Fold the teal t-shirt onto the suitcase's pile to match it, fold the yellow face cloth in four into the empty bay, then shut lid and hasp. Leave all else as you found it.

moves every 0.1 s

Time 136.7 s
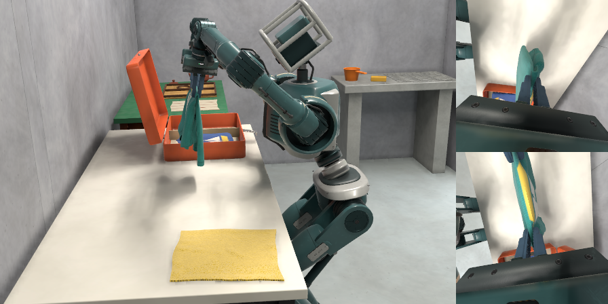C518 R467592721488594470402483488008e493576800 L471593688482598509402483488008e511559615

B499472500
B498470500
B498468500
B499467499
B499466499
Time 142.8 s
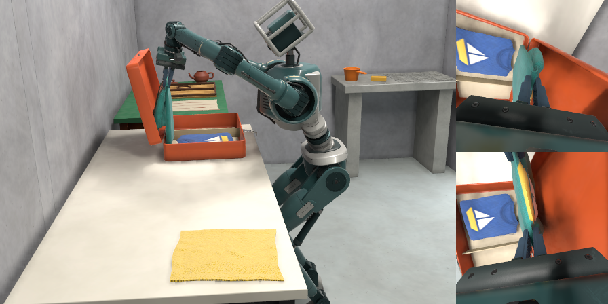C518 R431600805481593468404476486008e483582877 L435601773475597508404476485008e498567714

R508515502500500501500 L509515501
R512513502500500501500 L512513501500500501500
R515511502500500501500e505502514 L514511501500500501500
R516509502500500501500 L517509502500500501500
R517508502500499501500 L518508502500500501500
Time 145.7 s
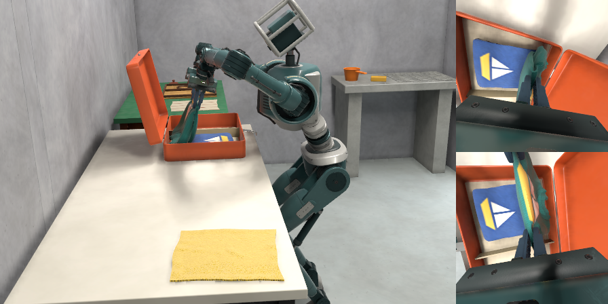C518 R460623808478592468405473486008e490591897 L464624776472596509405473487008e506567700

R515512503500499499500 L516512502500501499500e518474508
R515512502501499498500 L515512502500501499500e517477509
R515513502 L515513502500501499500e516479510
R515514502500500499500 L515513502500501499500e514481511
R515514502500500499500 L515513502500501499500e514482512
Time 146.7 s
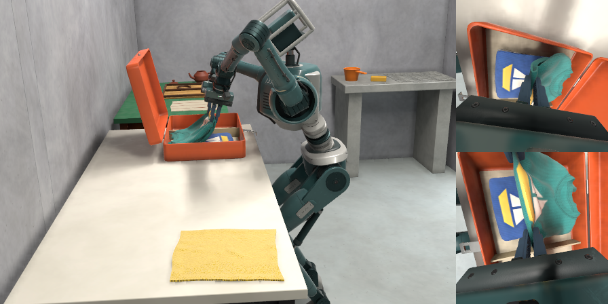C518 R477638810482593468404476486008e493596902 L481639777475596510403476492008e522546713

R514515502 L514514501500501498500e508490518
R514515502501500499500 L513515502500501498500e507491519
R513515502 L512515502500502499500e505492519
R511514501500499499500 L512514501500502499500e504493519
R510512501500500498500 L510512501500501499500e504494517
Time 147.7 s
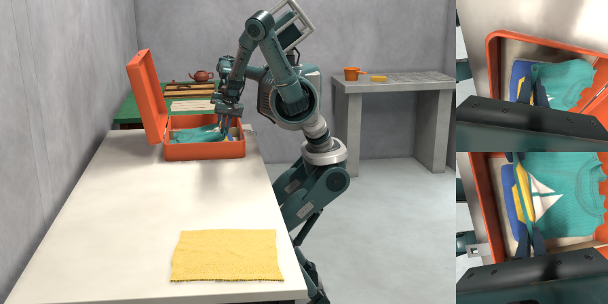C518 R487650811485594469403479486008e493601904 L491651778479597511402479495008e526540729

R500500500
R501500500500499499500 L501500500500501499500
R502502500500499497500 L502501500501503498500
R503503501501500496500 L503503501501504496500
R504503501501500495500 L504503501500505495500
R505503501501500495500 L504503501501505495500
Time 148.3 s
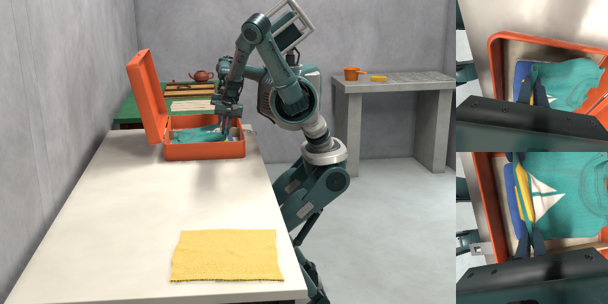C518 R488651812490595469402485485008e493601904 L492652779485598512401485501008e522542725

R505503501501500495500 L504503501501505494500
R504503501500500495500 L504503501501505495500
R502502501500500497500 L502502500501503497500
hold
hold
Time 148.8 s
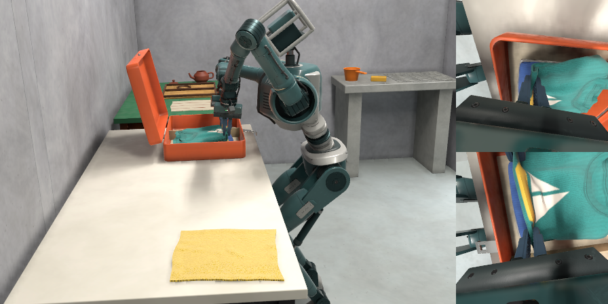C518 R490652812496595470401492486008e493602904 L493653779492599515401491507008e518546719

hold
hold
R502501501500500499508 L503500500499500500508
R505501501500500499528 L506501501499500499529
R508500501500500496500 L509500501500500496500
R510498501501500493517 L510498501501500494514
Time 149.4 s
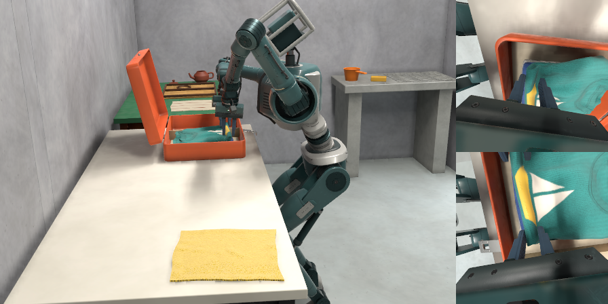C518 R492652812499595470401495486029e493603904 L496653779495599514400494507032e518546719

R507495500501500495500e500493500 L506495501501500495500
R503493500e500494498 L503493500
R501491500500500499500e501494501 L501491500
R501489500e501494501 L501490500500500499500
R500488500 L501489500
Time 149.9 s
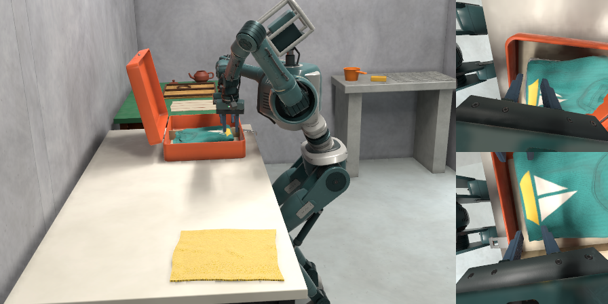C518 R494648812504595470401500486037e493600904 L498649779500599515400499507037e518547715

R500488500500500499503 L500488500500501499503
R500488500 L500489500
R500489500 L500490500500502500500
R500490500 L500490500500504500500
R499490500 L499490500501506500500
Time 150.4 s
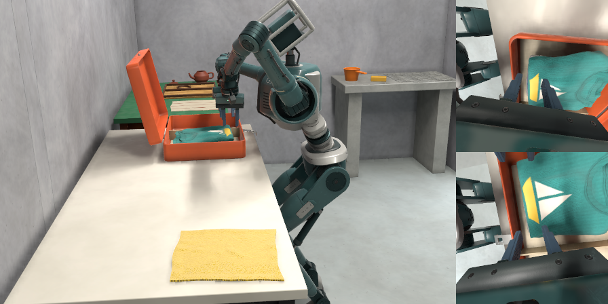C518 R494642812505595471401501486040e494597904 L498642779501599515401500510040e520548711

R497490500 L498491500501506500500
R497490500 L497491499500506500500
R497491500 L497490499500506500500
R496491500 L496490499501506500500
R495490500 L495491499501506500500
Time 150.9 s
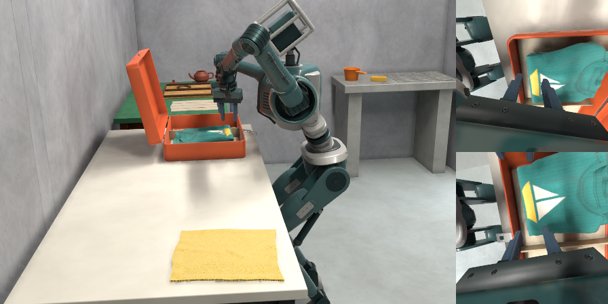C518 R492636812505595470401501486040e494595903 L496637779503599516402499522040e521550707

R495490500 L495491500500506500500
R496492500 L496491500500505500500
R495493500 L496492499500504500500
R496494500 L497494499500503500500
R497495501 L497496500500503500500
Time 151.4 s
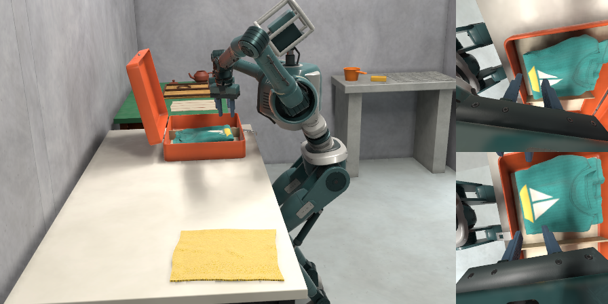C518 R490632813505595471401501486040e494594903 L494632778504599516405499531040e520551705

L498498500
hold
hold
R496500502501504499500 L497500496500503500503
R491500504502509499505 L494500492499506501505
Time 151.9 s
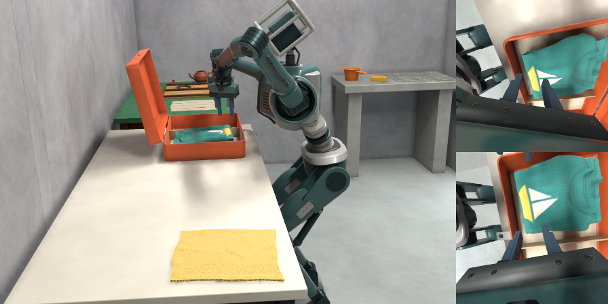C518 R489631813505596471401501488040e494593903 L493632778505599516406499534043e519552704

R486501507503514498500 L490501488499509501500
R484501509503517497505 L488501486498512501504
R483501509504518497500 L487501485498513502500
R483502509504518498503 L487501485498512502504
R484502508504518498500e502494500 L488502486498512502500
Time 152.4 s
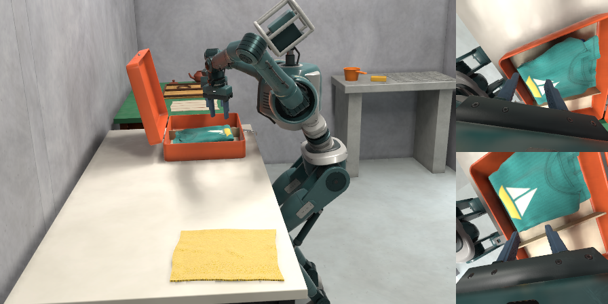C518 R480632818501597476402506519053e495593903 L486632770505599512415498553053e517556699

R484502509504519497504 L488502487497512502503
R485502508503518497500 L488502487497513502500
R485502508503518498503 L488502488498513501504
R485503508504518498500 L489502489498512501500
R486503508504518497504 L489503489498512502503
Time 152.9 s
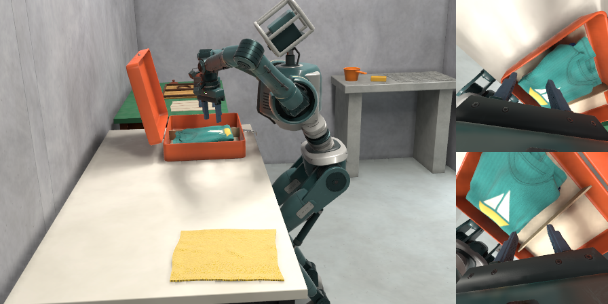C518 R472633822499599483415508552060e495591903 L480634764504600507431498572060e515560697

R486504507504518497500 L489503489498512502500
R486504507504518498503 L489503489498512502504
R487503507504518498500 L490504490498512502500
R488504507503518497504 L490504491497512502503
R488504506503517498500e498495495 L490503491497512502500
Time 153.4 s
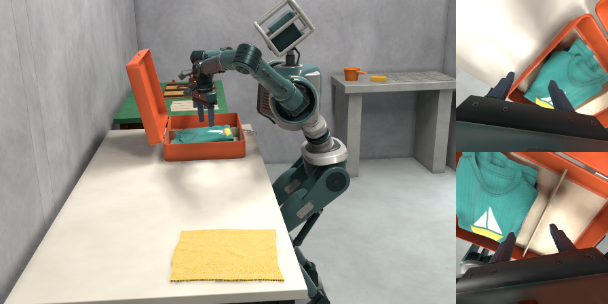C518 R464635826500599490439508579071e493590901 L473636758502600502450499586070e513564695

R487505506504518498500 L490504492498513501500
R488505505503518498500 L491505492499513501500
R488506506503518499500 L491506492500512501500
R488507506503518500500 L492507493500512500500
R489508505503518500500 L492508494500512500500
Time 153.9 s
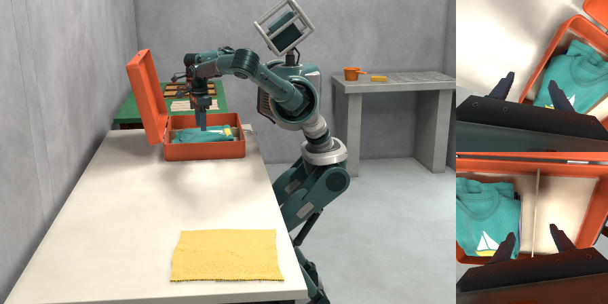C518 R457638830500600496470504595071e492589899 L468638754501600500472500596070e511568693

R490509504502517500500 L493508495500511500500
R491508503502515500500 L494508496500509500500
R493506503502512500500 L495507497500508500500
R495505502502509500500 L496505498500506500500
R498503501
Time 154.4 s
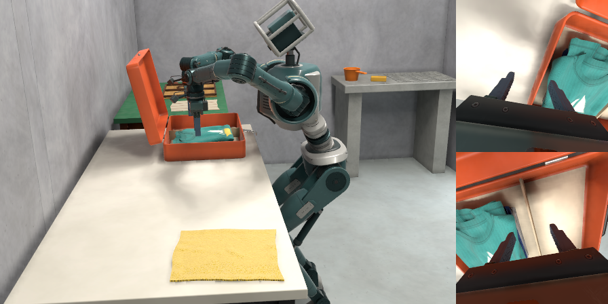C518 R453642832500600500496500600071e490590897 L465642752501600500489500599070e509571692

R499501501500501500500
L500500500
R500500500
L499501500500501500500
R499504500500499500500 L497504500
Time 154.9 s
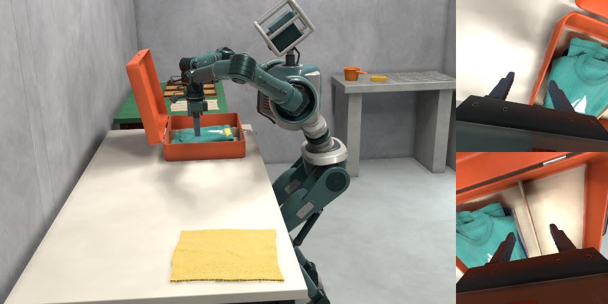C518 R453643832500600500497500600071e490590897 L465643752501600500490500599070e509571692

R498509501 L494508501500501501500
R498511502500499500500 L492511501499502501500
R498510503500498500500 L492511501e494501506
R498510503500498500500 L492510501500502500500
R498509502500498501500 L493509501
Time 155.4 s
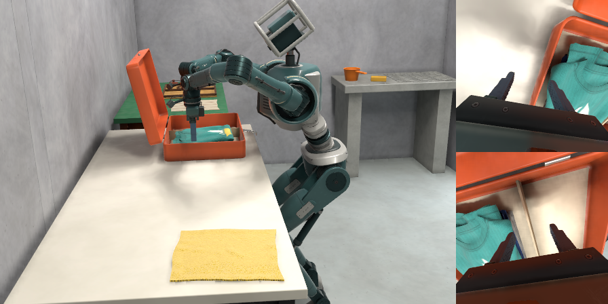C518 R452648833501600500494500600071e490592898 L461648752500600500493500600070e506573695

R499506501 L496506500
R500502500500500500500
hold
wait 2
R499501500 L500501500
R499503500 L500503500
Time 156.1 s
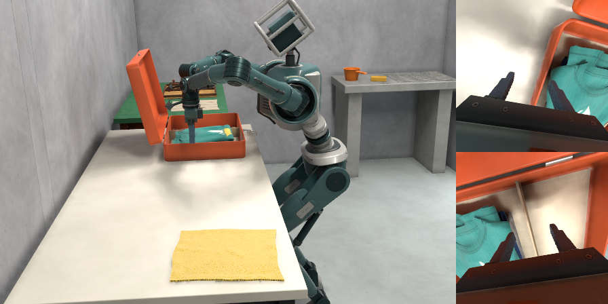C518 R451650833500600500493500600071e490593898 L460650752500600500493500600070e505574695

R500505500 L500505500
R500506500 L500505500
R500506500e500499500 L500505500
R500506500 L500505500
R500505500 L500505500
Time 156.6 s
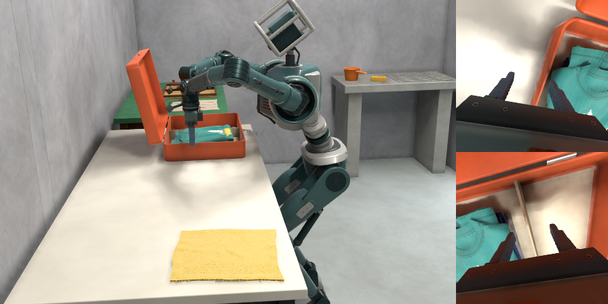C518 R451653833500600500493500600071e490593898 L460652753500600500493500600070e504575695

R500505501 L500506500
R500505501 L500505500
R500506500 L500505500
R500506500 L500505500
R500506500 L500505500
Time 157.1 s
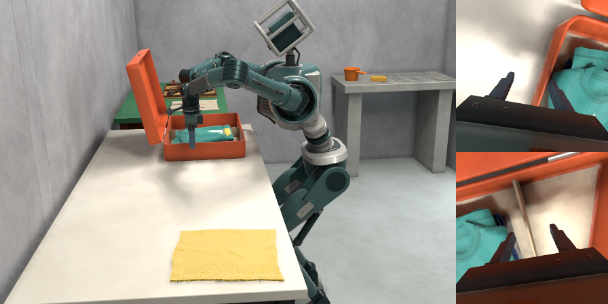C518 R451656833500600500493500600071e490595898 L460655752500600500493500600070e503576695

R500505500 L500505500
R500505500 L500505500
R500505500 L500505500
R500504500 L500504500
R500503500 L500502500
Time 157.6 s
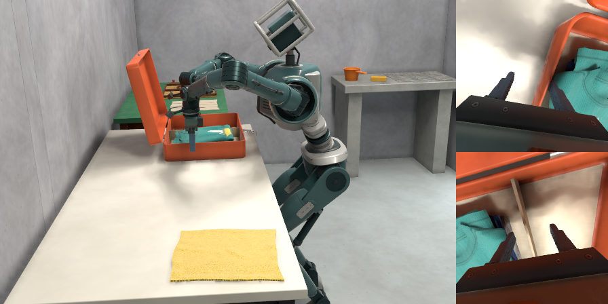C518 R451658833500600500493500600071e489596898 L460658752500600500493500600070e502577695

R500501500
hold
hold
R500500498 L500500502
R500500497 L499500504
R500500495 L499500506
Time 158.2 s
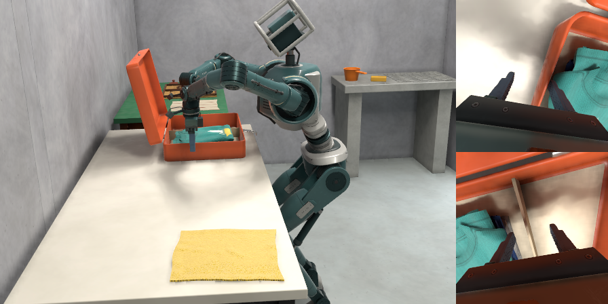C518 R451659833500600500493500600071e489596898 L460658753500600500493500600070e502577696

R500500494 L499500508
R500500493 L499500508
R501500494 L499500508
R501500494 L499500507
R500500494 L499500506
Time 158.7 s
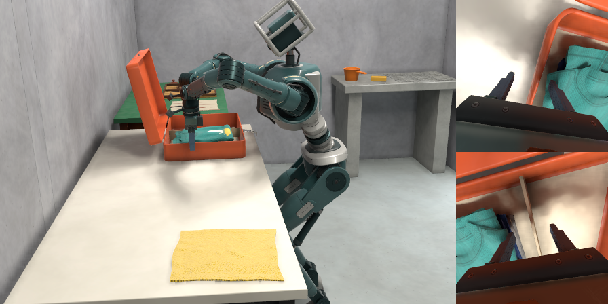C518 R451659829500600500493500600070e487596895 L459658758500600500493500600070e500577699

R500500495 L500500505501500500500
R500500497 L500501504
hold
L500500501
hold
hold
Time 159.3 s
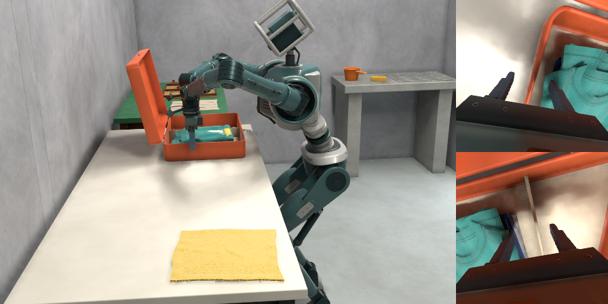C518 R451659828500600500493500600070e487596894 L459658759500600501493499600070e499577700

hold
hold
R500496505 L500494497
R500491508500500500497 L500488494
R501483506499499500500 L501480492499501500500
R503476502500497500500 L502475493499503500496
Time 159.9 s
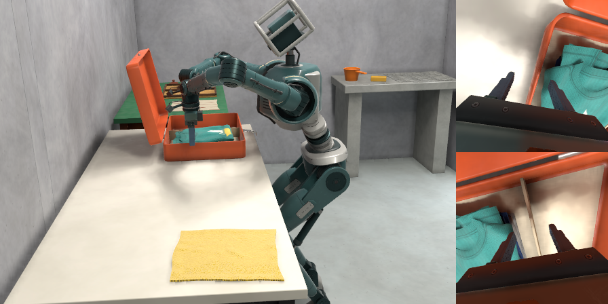C518 R452653830500600499492501600067e488595896 L460652757500600500495500600070e501575698

R504472499500496500500 L503474494500505500500
R504473498500495500497 L504478494500506500495e511491495
R504481497500493500500 L505485494500510500500
R505490497500490499500e501493498 L505492494500514500500
R506494495500488499500 L505496494500517500500
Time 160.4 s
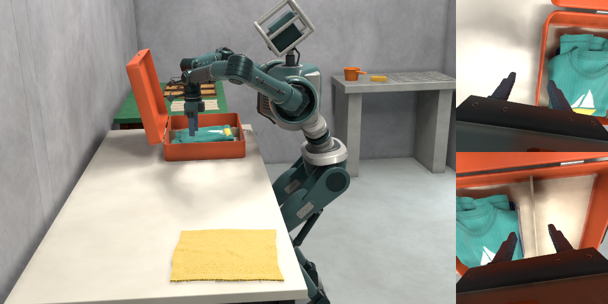C518 R454643829500600499478501597064e490590896 L462643753500600500514500599064e507572694

R506496494500487500496 L505497493500518500496
R507496494500487500500 L506497493500518500500
R508496493500486500500 L506497493500518500500
R509496492500486500500 L507497493500518500500
R510497491500487500496 L507497493500518500496
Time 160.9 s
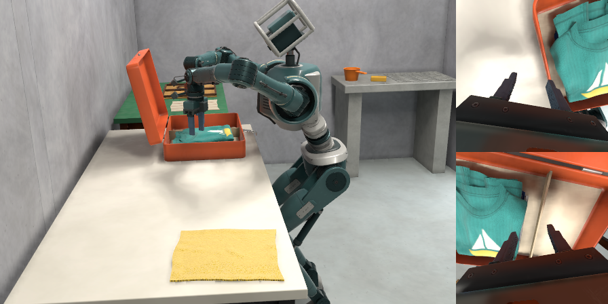C518 R459640825500600500453500588057e489589894 L465641749499600501548500588057e510575689

R511497490500487500500 L507497493499519500500
R512497489500487500500 L508498493499519500500e507501493
R513498488500487500500 L509498492500518499500e508501492
R513497487500486500496 L509498492500518499496
R513498487500486500500 L509499492500518500500
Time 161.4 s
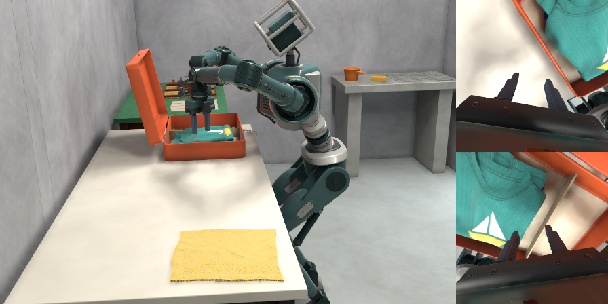C518 R465639818500600500432500573052e487588891 L470640745500600500576500565052e514576684

R515498486500487500500 L510499492500519500500
R516498485500487500500 L510499492500518500500
R516498483500487500496 L510499492500518500496
R517499482500487499500 L511499492500518500500
R518499482500486499500 L512499491500519500500
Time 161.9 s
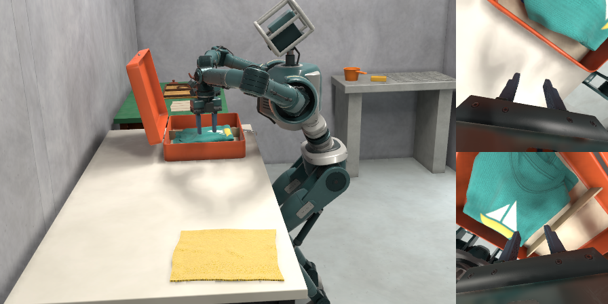C518 R475638809500600500415500553048e484586885 L476639740499600500594500535048e519580678

R518499482500486500500 L512499491500519500500
R519499480500487500496 L513500491500518499496e512504492
R520499479500487500500 L513500491500518499500
R520499479500487500500e496493480 L513499491500518500500
R520500480499488500500 L513500491500517500500
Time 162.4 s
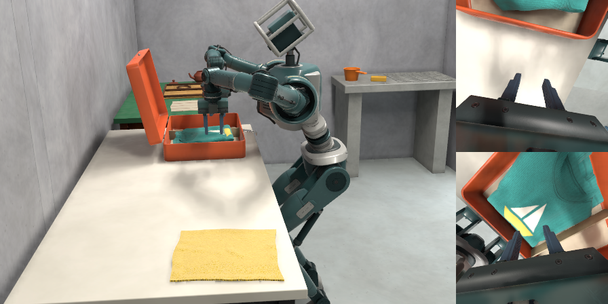C518 R485638798500600500405500530044e481584874 L483639735500600501600500500044e526584673

R518500481499489500500 L511500492499515500500
R515500485500491500500 L509500494499512500500
R511500489500493500497 L507500495500509500497
R506499494 L504500497
R502500498
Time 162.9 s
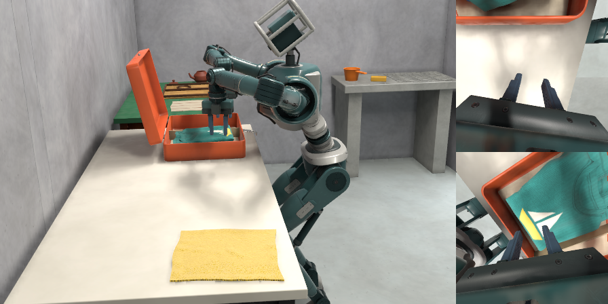C518 R491638791500600500402500518041e480583866 L486639732500600500599500483041e530587670

hold
hold
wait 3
B500502500
B500504501
B500506501
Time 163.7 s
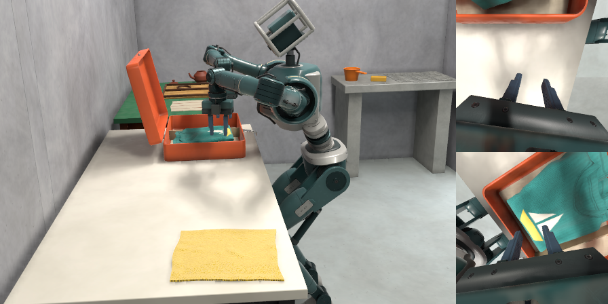C518 R491638790500600500402500518041e480583865 L486639731500600500599500483041e530587669

B501508501
B501510501
B501511502
B501513502
B501515502
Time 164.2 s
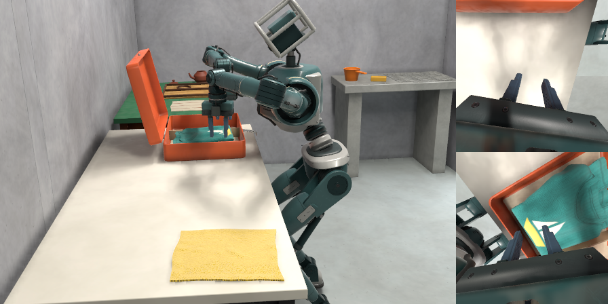C518 R491638784500600500402500517041e479583859 L487639724500600500599500484041e531587663

B500517503
B501519503
B501521503
B501522503
B501523503
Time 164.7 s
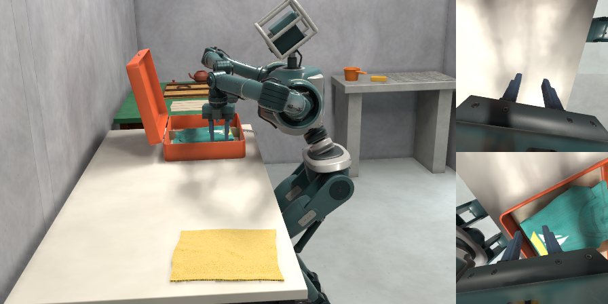C518 R492638771500600500401500516041e478583847 L488639712500600500599500485041e533587652

B502525504
B502527504
B501528504
B501530504
B502531505
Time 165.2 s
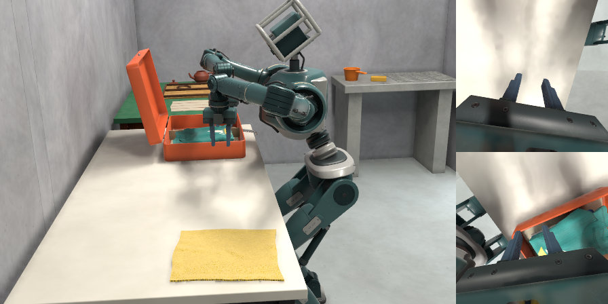C518 R492638754500600500401500515041e478583831 L489639695500600500599500487041e535587636

B502531505
B502533505
B502534505
B502536505
B502536506
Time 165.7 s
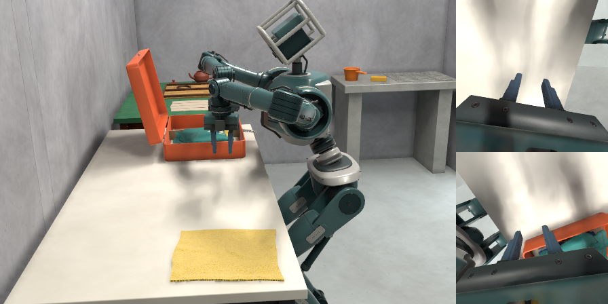C518 R493638734500600500401500513041e477583810 L491639674500600500599500489041e538587617

B502537506
B502538506
B502538505
B502538505
B502539506
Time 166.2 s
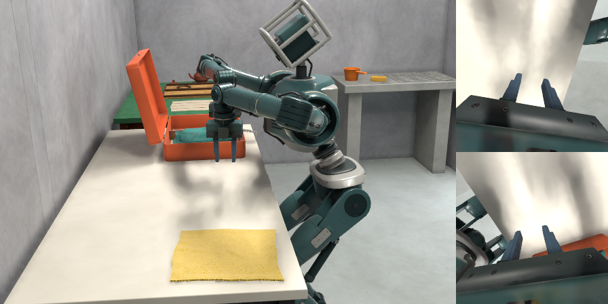C518 R495638711500600500401500510041e477583787 L494639652500600500600500491041e542587595

B502540506
B502540506
B502539506
B502540506
B502540506
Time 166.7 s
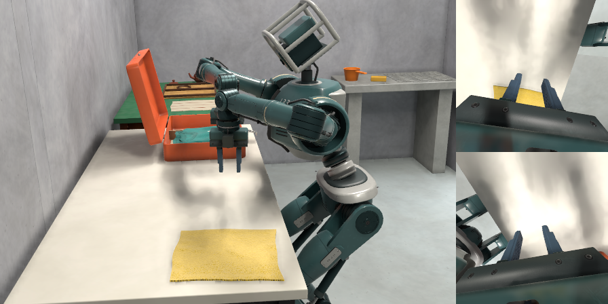C518 R497638687500600500400500508041e478583763 L498639628500600500600500493041e547587573

B502540506
B502540506
B502539506
B502538506
B502537506
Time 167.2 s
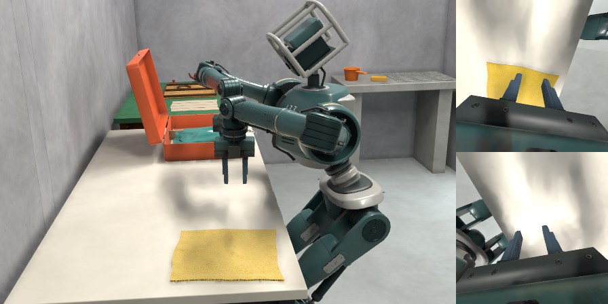C518 R500638664500600500400500506041e479583739 L502639604500600500600500496041e553587550

B502538505
B502537505
B502536505
B502535506
B501534505
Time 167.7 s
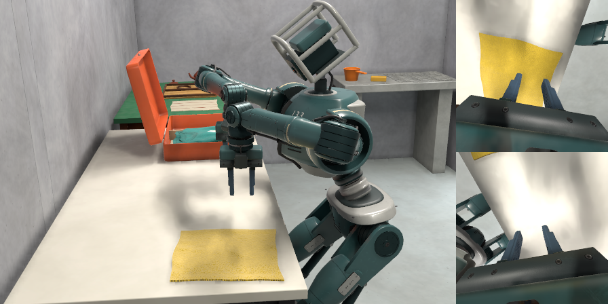C518 R503638642500600500400500504041e480583717 L506639583500600500600500498041e558587529

B501533505
B502532505
B502531505
B502529504
B501528504
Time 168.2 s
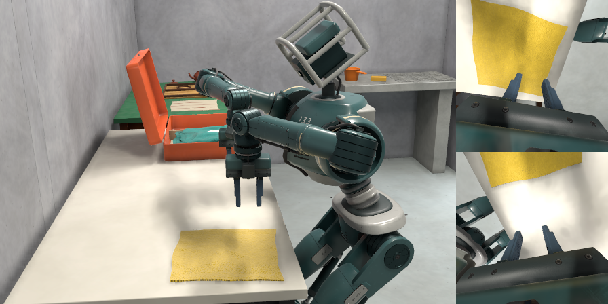C518 R506638624500600500400500502041e482583697 L510639564500600500600500499041e563587512

B501527504
B501525504
B502524504
B502522503
B501521503
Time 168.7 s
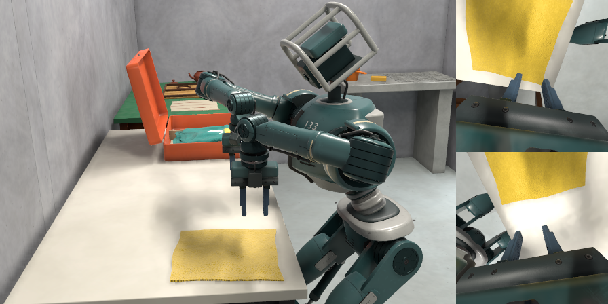C518 R508638610500600500400500501041e483583682 L513639550500600500600500501041e567587498

B501519503
B501516502
B501515502
B500513502
B500511502
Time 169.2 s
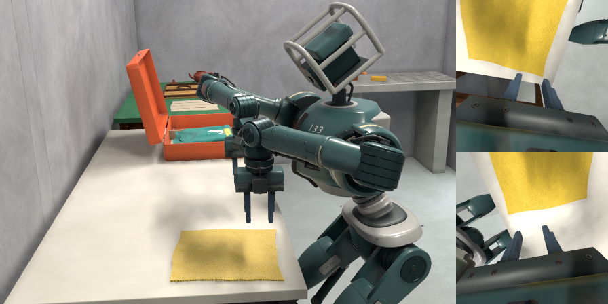C518 R510638601500600500400500500041e484583673 L516639541500600500600500502041e570587489

B501510502
B501508501
B500506501
B500503500
hold
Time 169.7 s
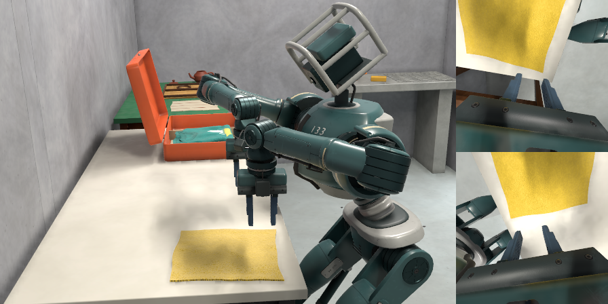C518 R510638597500600500400500499041e485583668 L517639538500600500600500502041e571587485

hold
hold
hold
R504507498 L501506500
R508514496500501500500 L503514499
R512521495500502500500 L505521498
